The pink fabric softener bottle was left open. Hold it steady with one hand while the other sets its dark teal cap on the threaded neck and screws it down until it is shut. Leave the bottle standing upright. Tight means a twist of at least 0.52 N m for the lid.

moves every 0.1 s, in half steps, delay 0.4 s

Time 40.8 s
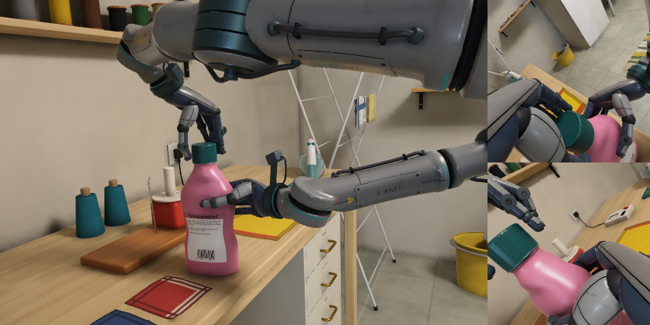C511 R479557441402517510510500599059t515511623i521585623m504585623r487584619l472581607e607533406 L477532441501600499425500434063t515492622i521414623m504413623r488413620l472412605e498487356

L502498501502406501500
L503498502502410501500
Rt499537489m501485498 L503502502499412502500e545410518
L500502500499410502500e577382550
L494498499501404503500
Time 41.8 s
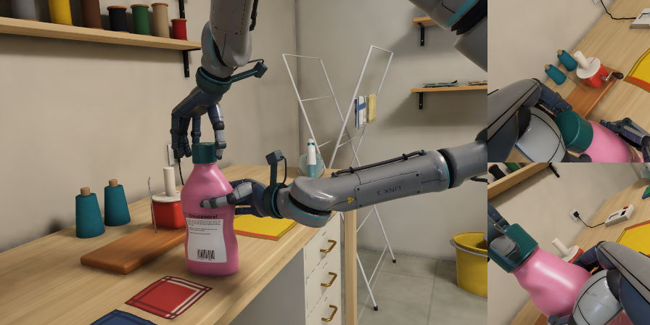C511 R479557441402517510510501599059t514511623i521585623m504586623r487585619l472581607e606533405 L477533442502600499570498429064t515492622i521413623m504413623r488413620l472412605e507455343

L502500501497400501500e542560588
L503500502497406501500
L502502501497414501500
L503502502497446501500
L503502502498480499500
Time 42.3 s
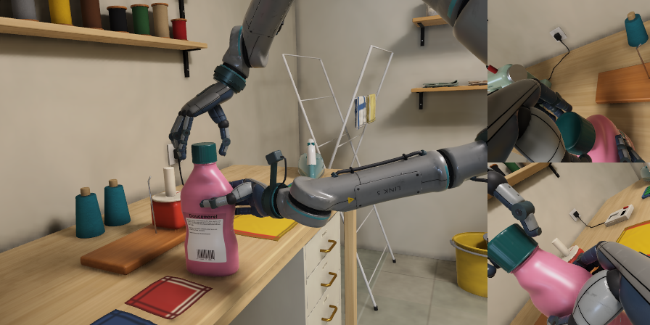C511 R479557441402517510510501599059t514511623i521585623m504586623r487585619l472581607e606533406 L476532441501600500597499526064t515492622i521413623m504413623r488413620l472412605e528454367

hold
hold
hold
hold
L500498500t500496500i500503500m500504500r500503500l500503501
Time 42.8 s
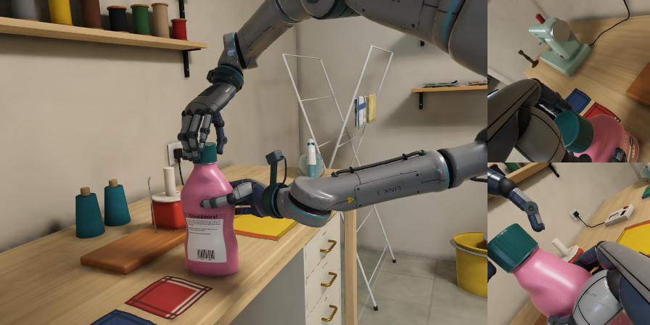C511 R479557441402517510510501599059t514511623i521585623m504586623r487585619l472581607e607533406 L477532442501600499571500570064t515492622i521413623m504413623r488413620l472412605e531471381

L498496499t500494500m500505500l500504501
Lm500505500r500503500l500504501
Li500503500m500505500r500504500l500503501
Li500503500m500505500r500504500l500501500
Lt500499500i500503500m500505500r500504500l500502500
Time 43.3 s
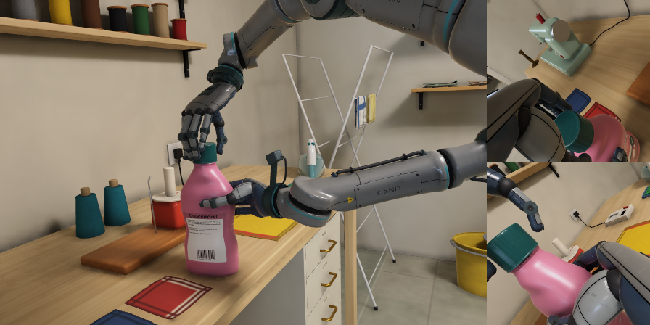C511 R479557441402517510510501599059t514511623i521585623m504586623r487585619l472581607e607533406 L477532442501600499572500570060t515490622i521415623m504415623r488414620l472413605e531471381

Lt500498500i500503500m500505500r500505500l500504501
L500500500t500497500i500503500m500505500r500505500l500502501
Lt500497500i500503500m500502500r500506500
Lt500497500i500503500m500499500r500506500l500504501
Lt500502500i500505500r500506499
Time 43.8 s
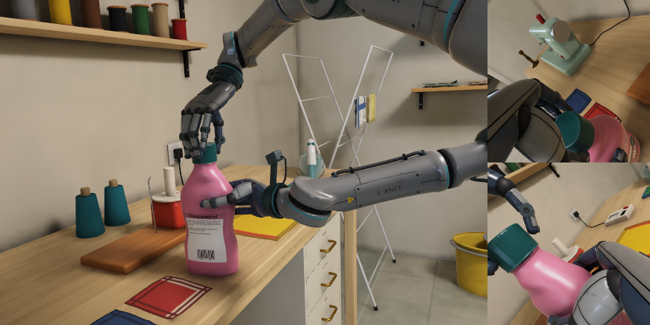C511 R479557441402517510510501599059t514511623i521585623m504586623r487585619l472581607e607533406 L477532442501600499572500570050t515486622i521419623m504423623r488420620l473418606e531471381

Li500502500r500506500l500505501
Lt501485497i500507499m500506499r500501500l500505501
Lt502470492i499515498m500510498
Lt504461485i499522495m500513496
L500500500500506500500
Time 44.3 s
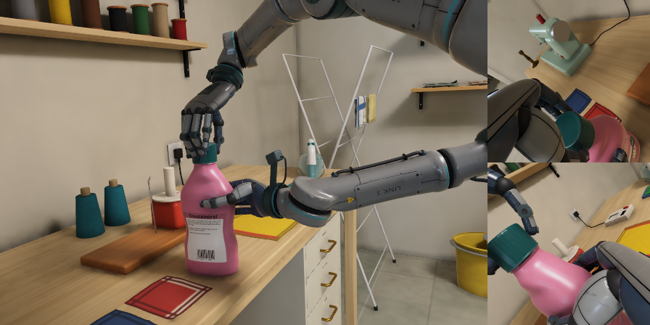C511 R479557441402517510510501599059t514511623i521585623m504586623r487585619l472581607e607533406 L477532442501600499572500570047t515485623i521423623m504423623r488429619l473423607e531471381

L498498499501534503500t504463485i500525495m501515496r500502500l500502500
L498498499501562503500e496424450
L499498497502576501500
L498498499500580500500
L498498499500580500500e469450432
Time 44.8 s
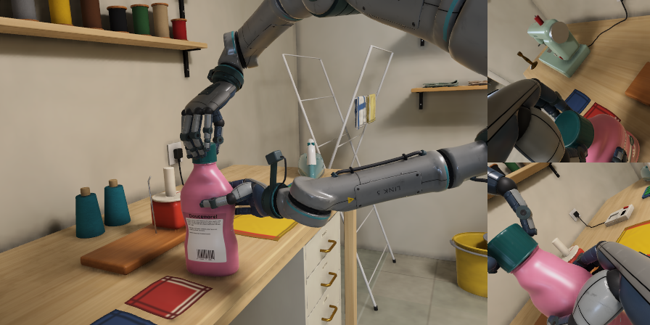C511 R479557441402517510510501599059t514511623i521585623m504586623r487585619l472581607e607533406 L477532442501600499573500569041t516480622i521423623m503425623r488429620l473428608e531470381

L498498499500576500500
L498498499502564501500
L498498499502550501500
L497498501500542500500e463500459
L497498501500540500500
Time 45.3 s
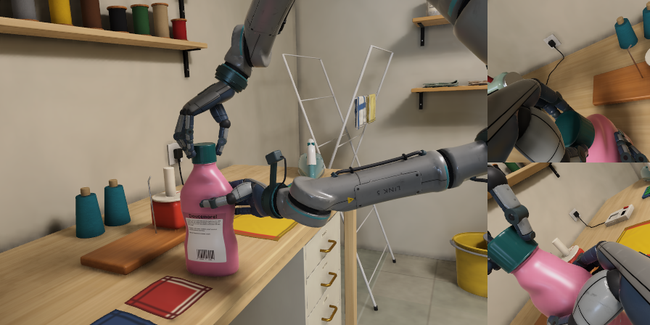C511 R479557441402517510510501599060t514511623i521585623m504586623r487585619l472581607e606533406 L477532442500600499600500507041t516481622i522424623m503425623r488431620l473430608e527452365

L497498501503540499500t500463485
L498498499501540498500
L500498500500540500500t496463485
L499498502502540501500
L500498500500530500500t492463485e467520470
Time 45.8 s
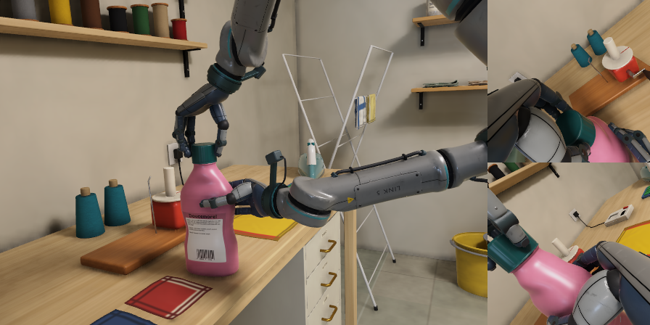C511 R479557441402517510511501599060t515511623i521585623m504586623r487584619l472581607e606533406 L477532441500600499590500455041t520481622i522424623m503426623r488431620l473430608e518450353

L500498500500520500500
L502498501500518500500t489463485
L502498501500518500500
L502498501501516498500
L500498500501516498500t487463485m503512496
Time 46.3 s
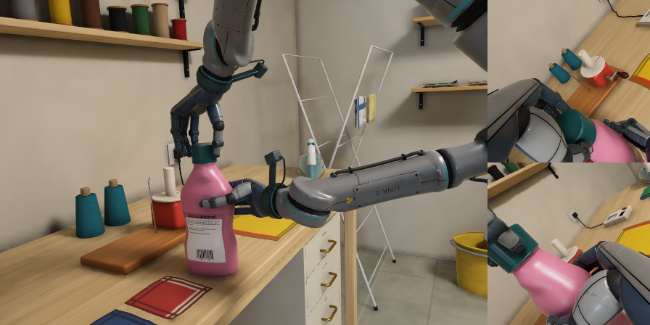C511 R479557441402517512512501599060t515510623i521585623m504585623r487584619l472581607e606533405 L476532441500600499572500430040t524480622i521423623m502428623r488431620l473430608e510453344

R500500500500500500500 L500500500500498500500
L500500500499492502500t485463485
hold
L500500500
hold
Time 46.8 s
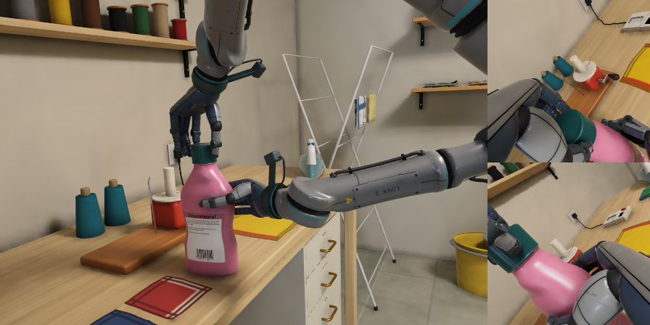C511 R479557441402517512512500599060t515510623i521585623m504585623r487584619l472581607e606533405 L476532442500600500564500423039t524480622i520423623m502428623r488431620l473430608e506456341

Rt499523496i501486500m500491499r501496500 Lt486463485m503514496
Rt500504500i500498500m500499500r500499500
Rt500499500i500502500m500502500r500502500l500502500
Rt500498499i499504500m500504500r500505500l500504499
Rt499495499i500506499m500508500r500508500l500510497
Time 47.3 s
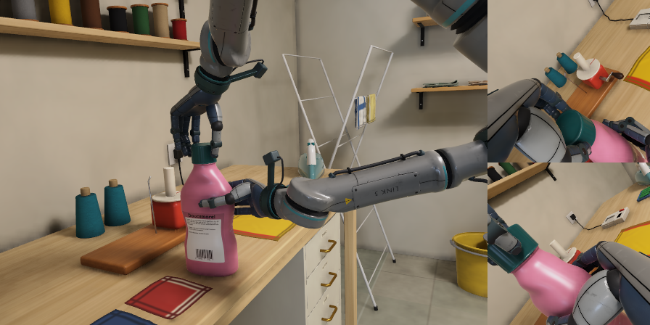C511 R479557441403517514514501599060t515510623i521585623m504585623r487584619l472581607e605532404 L477532442500600499568500427040t521480622i521423623m503427623r488431620l473430608e508455342

Rt499494499i500508499m500511500r500509500l500511496 Lt496464485i498522495
Rt498496499i501507499m500507500r500506500 Lt500464486m501517494
Ri500502500m500501500
R507500504t499492499i500507498m500507500r500510500l500508496 Lt506464487
R514498503t499489499i500507498m500508500r500511500
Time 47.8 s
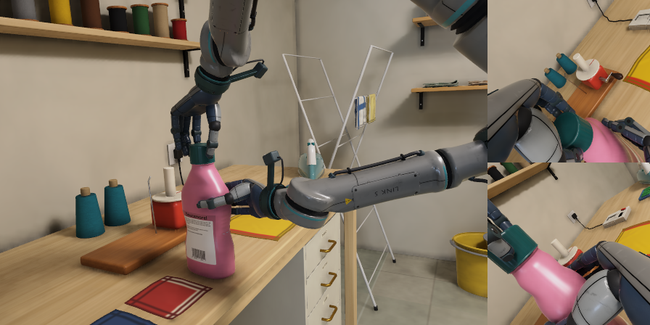C511 R479557441402517513513500599076t516501623i521591622m504592623r487590620l472588605e605532404 L477532442499600499567500426041t508480621i523425623m505424624r488431620l473430608e508455342

R525496500t499490499l499506497 Lt508464487m500518495r500505499
R541490496t500496500m500503500 Lt511463487
R557484493t500502501
R572478490t501504501 Lt512462486r500501500
R582474489e583512549 L500498500t512462485r500499500
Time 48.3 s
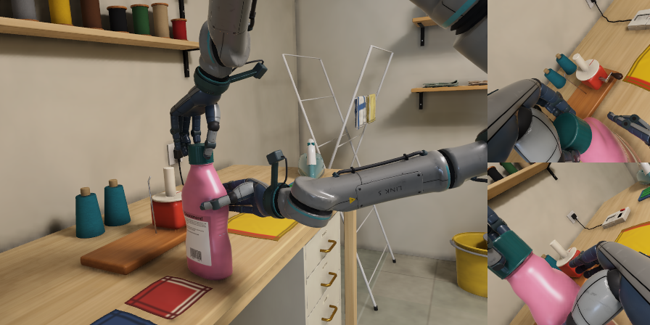C511 R481557441402517512513501599093t515488621i521602620m504603623r487604620l472600599e607533406 L476532442499600499567500425040t504481621i523426623m506424623r488431620l473430608e508455342

R587472489e587508542 L500494500
R589472488e585502536 L500490500t511462485m500516495
R587470487e581496532 L499484502500504500500t510462485i497522495r500502499
R578474489e571494524 L497478505500510500500
R559478492 L493478512502516501500
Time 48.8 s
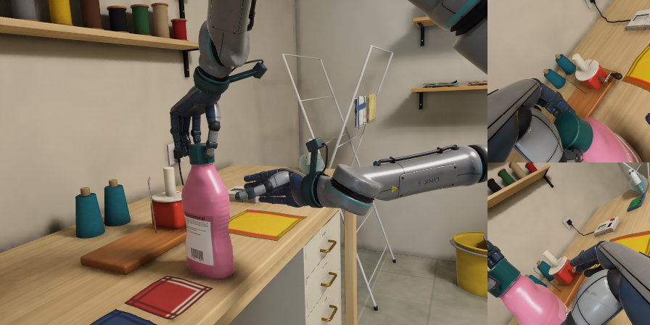C511 R500552439402518512513501599093t515490622i521603619m504605623r487606620l471601599e624536419 L476532442499600499566500425041t509481622i523426623m505425623r487432620l473430608e507455342

R536486493 L488478516502524501500t504462485r500503500
R516494495 L485482519500530500500
L484488521500534500500m500515495r501500500
R500498500 L484490521501534498500r500496501
L483490522503536499500
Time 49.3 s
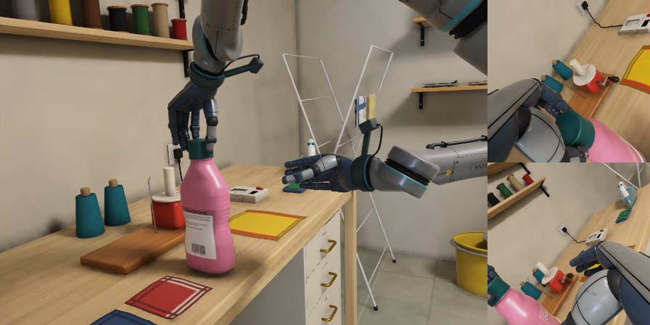C511 R520545437402518512513501599093t515490622i521603619m504605623r487606620l471601599e645535427 L475530443499600499559500419041t516481622i522425623m505425623r487434619l473430608e505457341

L485492523502536501500
L484494521502534501500
L484496521502534501500
L484496521500534500500
L486496520500534500500
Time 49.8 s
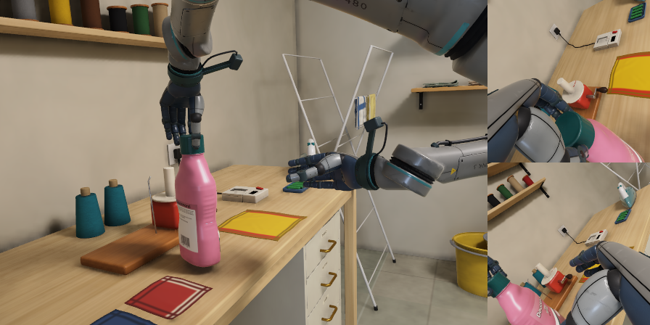C511 R521545436402518512512501599093t515490622i521603619m504605623r487606620l471601599e647534427 L470528449500600499533499405041t516481622i521425623m503426623r488433620l473430608e499468343

L487500518502530501500
L490502513502520501500
L496504507500512500500
L501506503500506500500
L501506498
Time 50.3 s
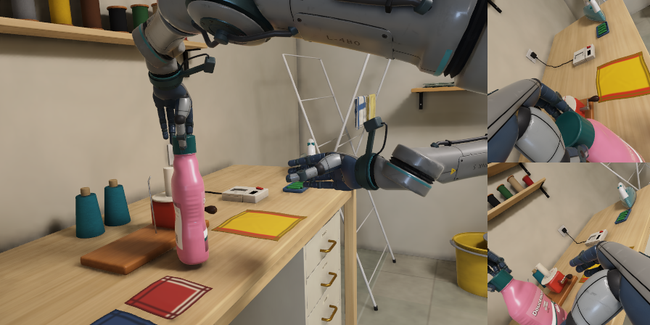C511 R521545437402517512512501599093t515490622i521603619m504605623r487606620l471601599e646534427 L465529455500600500497500400041t516481622i521425623m503426623r487432620l473430608e499479353

L501500498
L501500498
hold
Lt502462485r500501499
hold
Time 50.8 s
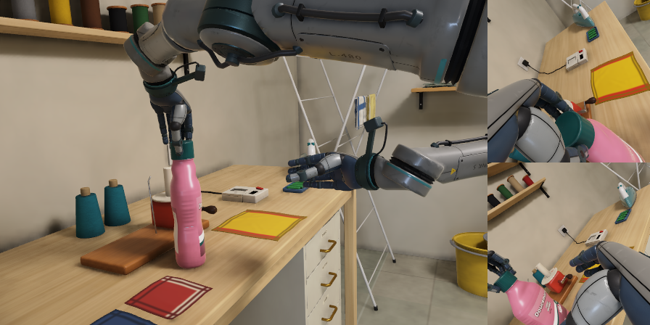C511 R521545436402517512512501599093t515490622i521603619m504605623r487606620l471601599e646534427 L464532457500600500489500401041t516481622i521425623m503426623r487432620l473430608e501484359

hold
Lm502515495r500504499
hold
R501500498
Lr500499501
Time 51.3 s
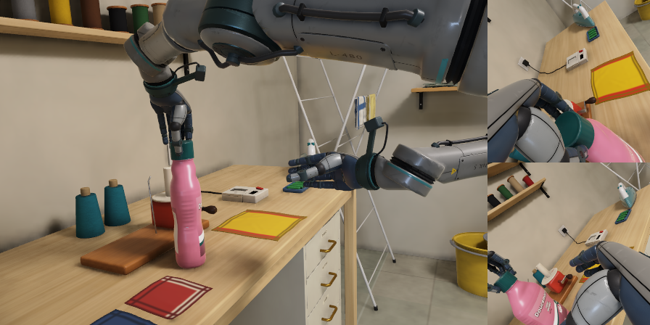C511 R521545436402517512512501599093t515490622i521603619m504605623r487606620l471601599e647534427 L464532457499600500489500401041t515481622i521425623m503426623r488433619l473430608e501484359

hold
R501498498 Lr500497501
Lr500496500
L500494500
R500500500 Lr500501500
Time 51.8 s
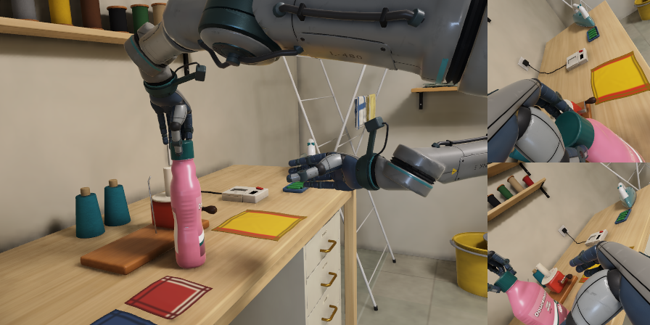C511 R521545436402517512512501599093t515490622i521603619m504605623r487606620l471601599e647534427 L464532457499600500489500401041t515481622i521425623m504425623r487436619l473430608e501484359

Lr500504499
hold
L501494498
hold
hold
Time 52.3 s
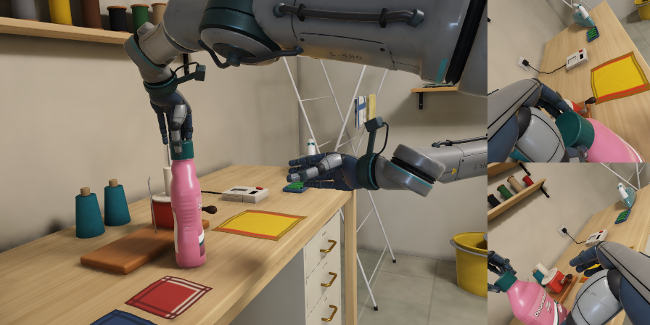C511 R521545436402517512512501599093t515490622i521603619m504605623r487606620l471601599e647534427 L464532457499600500489500401041t515481622i521425623m504425623r487433619l473430608e501484359

hold
hold
L502498501t502478494i499513498m501509498
Lt500498500i500501500m500501500
L501498498t500502500i500498500m500498500r500498500l500498500
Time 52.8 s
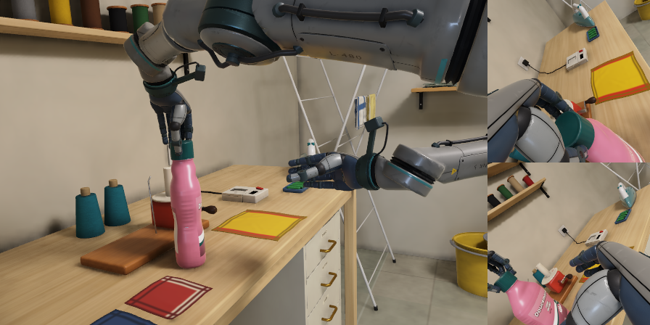C511 R521545436402517512512501599093t515490622i521603619m504605623r487606620l471601599e647534427 L464532457499600500489500401041t515481622i522425623m504425623r487436618l473430608e501484359

Lt500503500i500496500m500496500r500496500l500496500
Lt500509499i500491500m500491499r500485501l500488498
Lt500511499i499488500m500488500r500482501l500487498
Lt500507500i499494500m500493500r500485501l500489497
L500502500t500501500i499500500m500498500r500492500
L500498500t500504500i500496499m500495499r500490500l500492497
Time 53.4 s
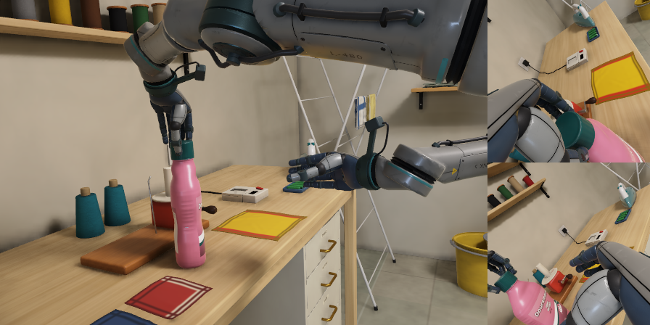C511 R521545436402517512512501599093t515490622i521603619m504605623r487606620l471601599e647534427 L464532457499600500489500401047t515484622i522422623m504423623r487434618l472427608e501484359

L501492498500498500500m500495500
L501478498500494500500
L502462497500490500500
L503448490500486500500
L507442479500480500500
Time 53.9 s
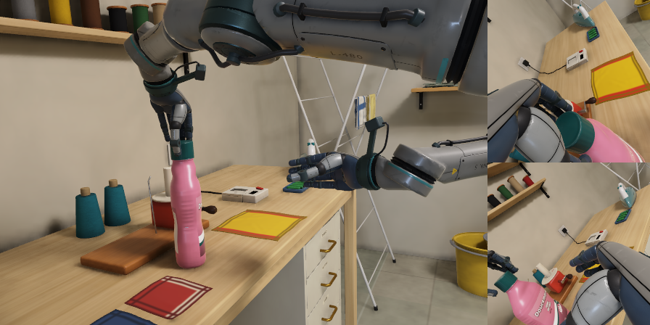C511 R521545436402517512512501599093t515490622i521603619m504605623r487606620l471601599e647534427 L464532457499600500489500401066t515493622i521412623m504412623r487413619l473412605e501484359

L513446461500476500500
L519454442500474500500
L525466427500476500500e484460402
L529478415500480500500e484476397
L531484412498482499500e489488397
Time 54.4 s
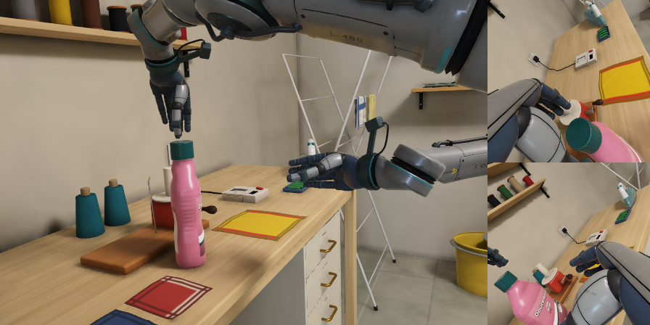C511 R521545436402517512512501599093t515490622i521603619m504605623r487606620l471601599e647534427 L465521455499600500501500400074t515497622i521408622m504408623r487407619l473407603e500476353

L530488414498482499500
L529490424498484499500
L521492443498488499500e496516442
L511494465498492499500e495518468
L503498486e497510489
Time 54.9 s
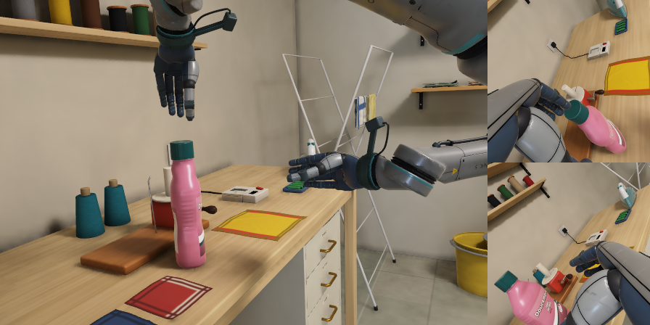C511 R521545436402517512512501599093t515490622i521603619m504605623r487606620l471601599e647534427 L472512435499600501523501403074t515497622i521408622m504408623r487407619l473407603e496467327

hold
hold
hold
hold
hold
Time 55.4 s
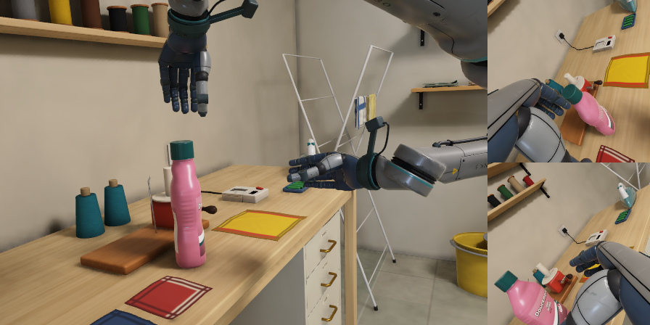C511 R521545436402517512512501599093t515490622i521603619m504605623r487606620l471601599e647534427 L477510422500600501532501405074t515497622i521408622m504408623r487407619l473407603e495470312

L498500499
hold
hold
hold
hold
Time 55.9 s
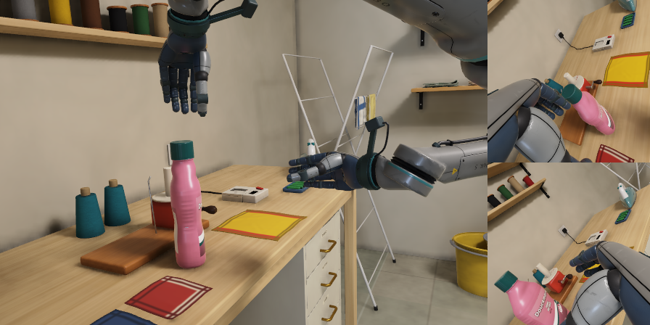C511 R521545436402517512512501599093t515490622i521603619m504605623r487606620l471601599e647534427 L477510422500600500532500405074t515497622i521408622m504408623r487407619l473407603e495470313

hold
hold
hold
hold
hold
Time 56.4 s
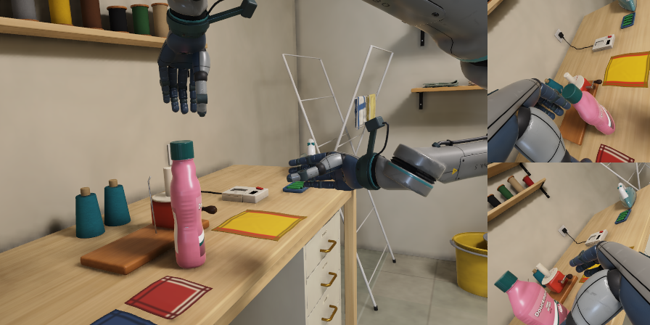C511 R521545436402517512512501599093t515490622i521603619m504605623r487606620l471601599e647534427 L477510422500600500532500405074t515497622i521408622m504408623r487407619l473407603e495470312

done
